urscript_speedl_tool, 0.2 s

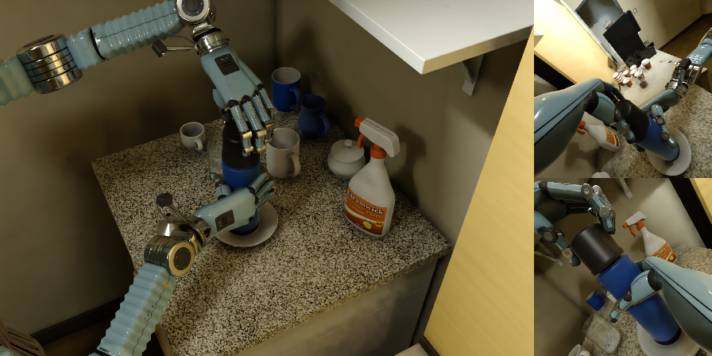R -75 818 838, -23 18 96, 97 -5 25, 64, tips 16 44 129, 25 124 128, 7 126 127, -11 131 122, -28 151 107. L -65 699 822, 1 100 0, -54 0 84, 72, tips 14 -47 129, 25 -135 128, 6 -137 128, -12 -130 122, -27 -134 106. Camera 956, -1 70 71, 100 1 0

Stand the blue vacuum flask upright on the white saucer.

speedl(in_tool([-0.005, 0.000, -0.003, 0.00, 0.00, 0.00]), a=5) # right
rq_move(137) # right
set_thumb([0.001, -0.026, -0.001]) # right
set_index([-0.001, 0.028, 0.000]) # right
set_middle([0.001, 0.015, 0.004]) # right
set_ring([0.000, 0.000, 0.000]) # right
set_little([0.000, 0.000, 0.000]) # right
speedl(in_tool([0.000, 0.000, 0.000, -0.01, 0.01, -0.05]), a=5) # left
rq_move(119) # left
set_thumb([0.011, 0.032, 0.001]) # left
set_index([0.001, -0.044, -0.002]) # left
set_middle([-0.002, -0.023, 0.001]) # left
set_ring([0.000, -0.013, 0.000]) # left
set_little([0.000, 0.000, 0.000]) # left
